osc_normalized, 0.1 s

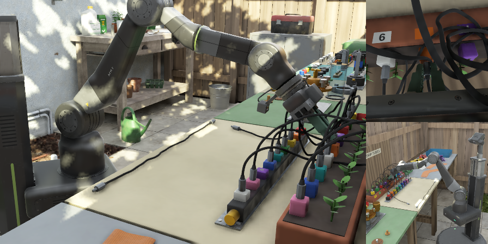R 520 -618 119, 44 -55 -71, 79 62 0, 12. Base. Camera -136 -1300 405, 38 88 -28, 92 -39 1

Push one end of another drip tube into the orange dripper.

[0.000, 0.000, 0.000, 0.000, 0.000, 0.000, 1.00, 0.000, 0.000, 0.000]
